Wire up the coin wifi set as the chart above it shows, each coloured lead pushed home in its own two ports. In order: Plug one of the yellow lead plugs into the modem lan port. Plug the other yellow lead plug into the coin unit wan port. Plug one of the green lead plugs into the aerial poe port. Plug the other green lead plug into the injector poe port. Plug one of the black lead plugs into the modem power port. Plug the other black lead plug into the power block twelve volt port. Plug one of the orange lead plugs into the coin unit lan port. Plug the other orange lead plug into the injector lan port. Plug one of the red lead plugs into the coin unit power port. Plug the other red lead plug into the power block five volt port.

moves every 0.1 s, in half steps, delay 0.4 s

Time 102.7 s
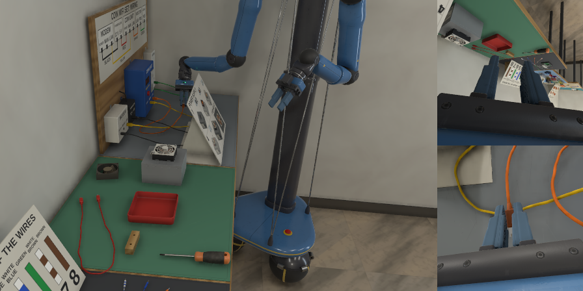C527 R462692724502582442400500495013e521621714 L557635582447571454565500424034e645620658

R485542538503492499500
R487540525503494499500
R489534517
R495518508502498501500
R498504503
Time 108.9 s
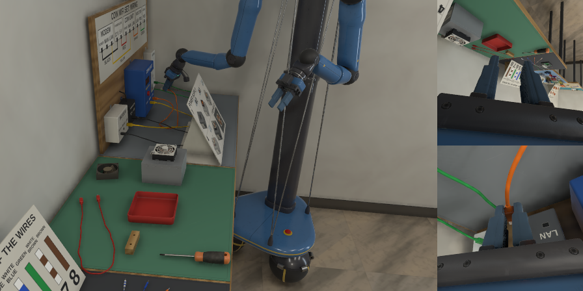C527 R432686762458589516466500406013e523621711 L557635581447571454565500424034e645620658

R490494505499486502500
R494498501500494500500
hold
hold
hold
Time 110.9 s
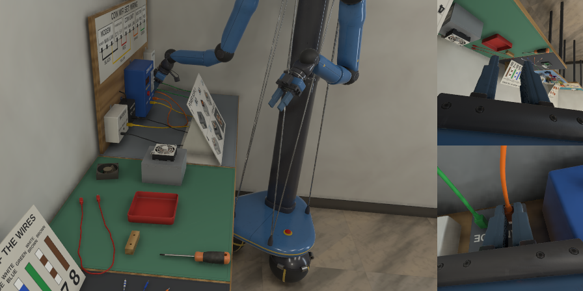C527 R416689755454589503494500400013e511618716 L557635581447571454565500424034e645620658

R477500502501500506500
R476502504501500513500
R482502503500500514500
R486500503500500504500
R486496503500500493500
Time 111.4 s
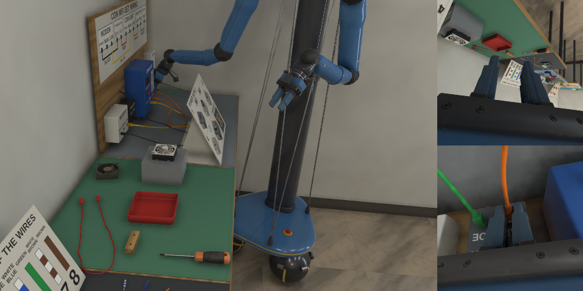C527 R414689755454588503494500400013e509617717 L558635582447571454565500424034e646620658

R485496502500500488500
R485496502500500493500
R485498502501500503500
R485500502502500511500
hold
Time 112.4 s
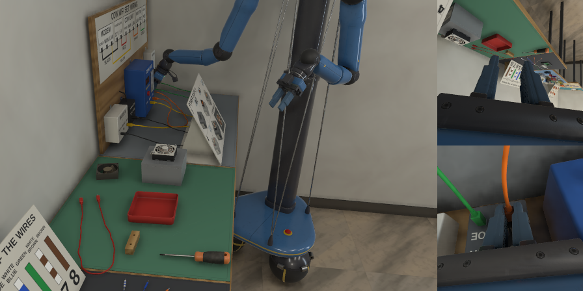C527 R413689755454589503494500400013e508617717 L558635581447571454565500424034e645620658

hold
hold
hold
R503498499500500500521
hold
hold
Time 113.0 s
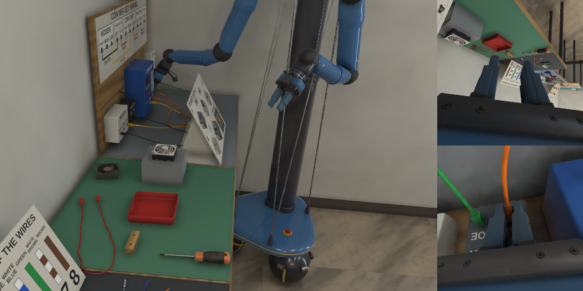C527 R413689755454589503494500400013e509617716 L557635581447571454566500424034e645620658

R504498500
hold
hold
R503496499 L499498497500502500500
R508474498 L498490480500508500500
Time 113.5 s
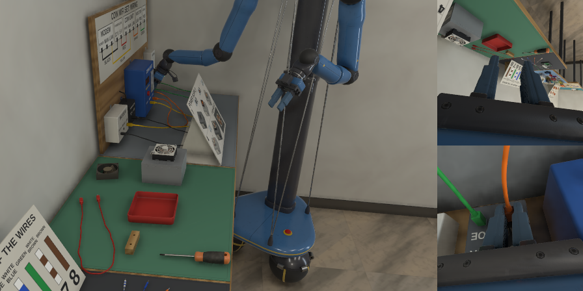C527 R414689755454589503494500400021e509618716 L557635582447571454565500424034e645620658

R518450497500498500500 L498480458500516500500
R534428491500496500500 L500470436500526500500
R550416482499494502500 L501462420500534500500
R555412469501492503500 L501458413500536500500
R554414456502492501500 L501458413500536500500
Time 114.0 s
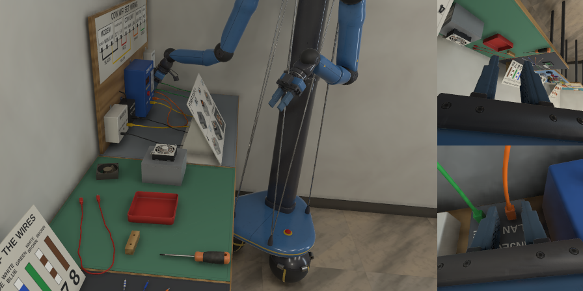C527 R415685755454589503494500400034e513619715 L557633579445571456562500422034e640621656

R549422441500492500500 L502458418500536500500
R542430427499494502500 L502460423500534500500
R535440416499494502500 L501468439500526500500
R532448409 L501476458500518500500
R529454402500496500500 L501486479
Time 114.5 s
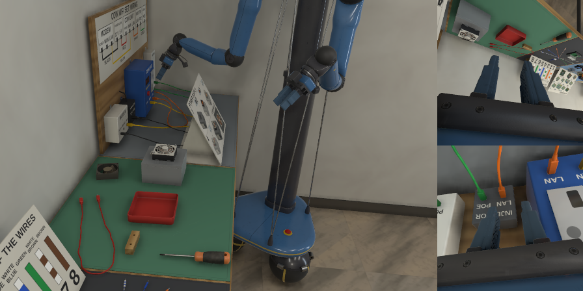C527 R429662747453588501500501400034e527622707 L557623557433571476534500406034e622622630

R527458398500496500500
R524462399497496501500
R522466398497496501500
R523468396499496502500
R523470394499494502500
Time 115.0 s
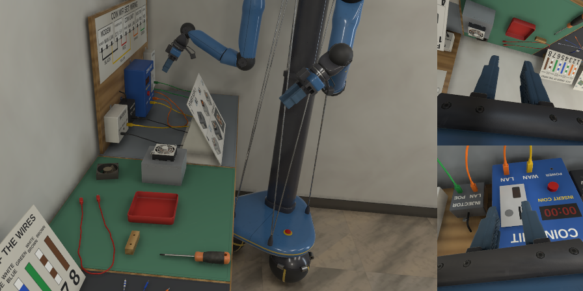C527 R438647722452587500504502400034e539623701 L557616544430571489516500401034e618619615

R524470392
R526470393499496502500
R524472395498496503500
R526474393498496503500
R527476391499496502500
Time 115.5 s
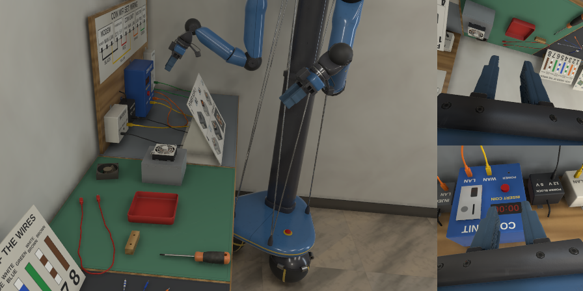C527 R444637694450587498507502400034e544623703 L557616544430571489516500401034e618619615

R528478392499496502500
R531480392498496503500
R533484393498496503500
R536486392498494503500
R537486393 L500500500500502500500
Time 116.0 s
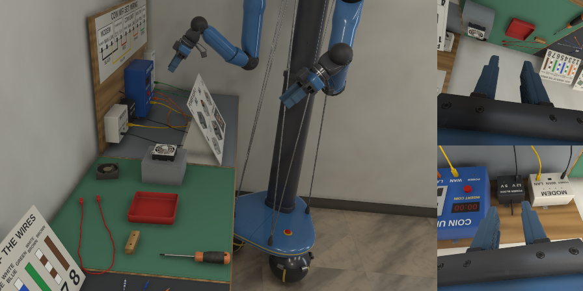C527 R452630665448585496510502401034e538623702 L557616545430571488516500401034e618619615

R539488394498496503500
R541490395498496503500
R544494398498496503500
R547494397498494503500
R548496398500494504500
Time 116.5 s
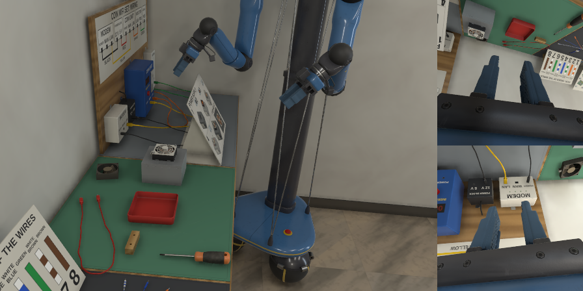C527 R461625635445584494513501401034e530622691 L557616544430571489515500401034e618619615

R547498400500496504500
R547498400498496503500
R549498401498494503500
R551500402498494503500
R551500402498496503500
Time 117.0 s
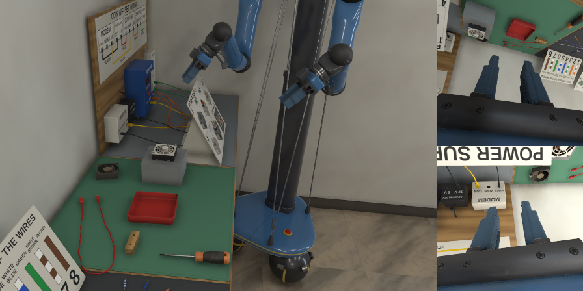C527 R473624607442581491517502401034e529618674 L557616544430571489515500401034e618619615

R549500405498496503500
R544500412498496503500
R537502431498496503500
R526500452
R516500467497498501500
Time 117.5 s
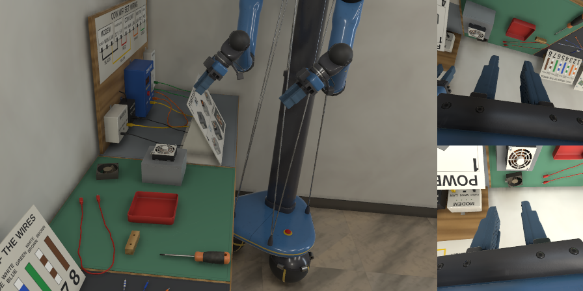C527 R487624579439579488520501402034e532611656 L557616544430571489515500401034e618619615

R511500479497498501500
R505500489
hold
hold
hold
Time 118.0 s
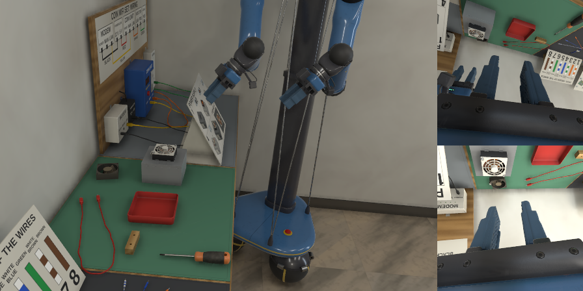C527 R495624564437577486522501403034e535605647 L557616544430571489515500401034e618619615

B501501499
B502504497
B505509492
B508514488
B511519484
B513523480
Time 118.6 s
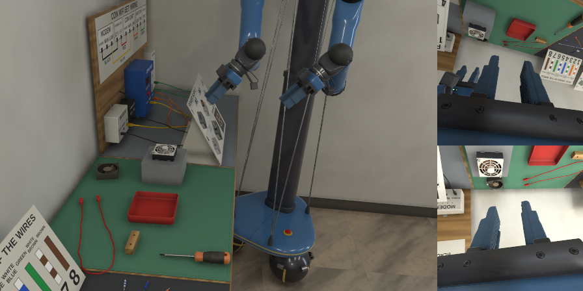C527 R495624563437577486523500403034e535605647 L557616544430571489515500401034e618619614

B516528476
B519532472
B521536468
R501500498 B523539465
B525542463
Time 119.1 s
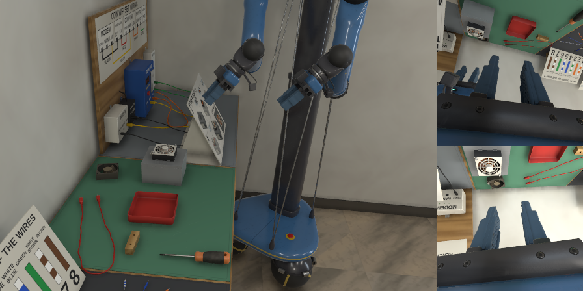C527 R492624559437577489517500401034e538605639 L553616536430571493509500400034e618619601

B528546460
B530549457
B532552454
B533554452
B534556450
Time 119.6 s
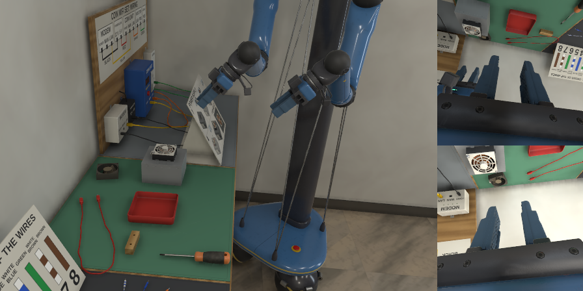C527 R486624550436577498504500400034e542605623 L544616520429571503496500400034e616619574

B535558448
B537559447
B538561446
L498500498 B538561445
B538562444
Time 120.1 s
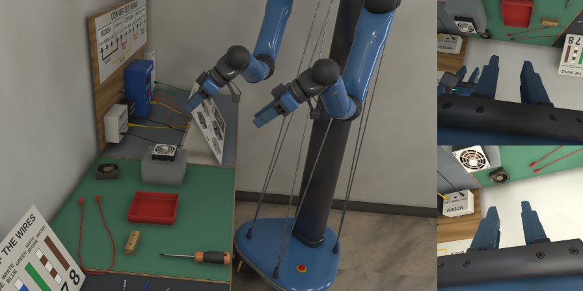C527 R476624540437577510485500401034e544605601 L527616499431571516478500403034e608619538

B538562445
B538561446
B538560446
B537560446
B536559448
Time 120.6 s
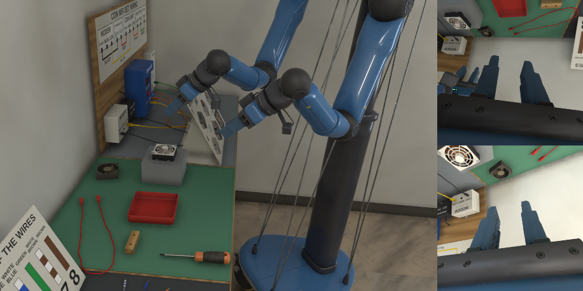C527 R462624530440577523465500406034e541605575 L503616480436571530458500409034e590619501

B535557450
B533555451
B532552453
B531550455
B528547458
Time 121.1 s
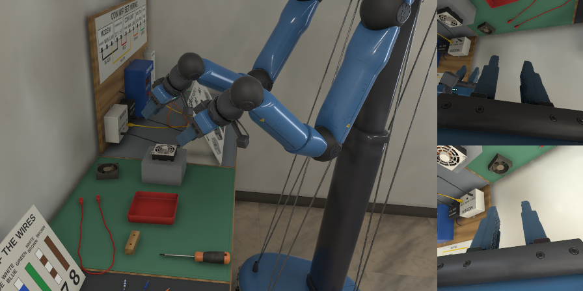C527 R446624524446577535446500416034e533605552 L476616466443571543440500420034e566619469

B526544461
B524541464
B522537468
B519533471
B517529474
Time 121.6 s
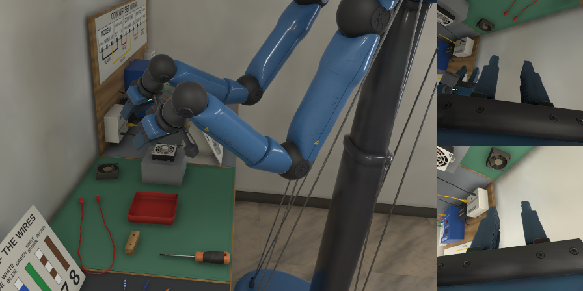C527 R432624522453577544432500426034e523605535 L452616460452571552427500432034e542619447

B514525478
B512520483
B509515487
B506511490
B503506494
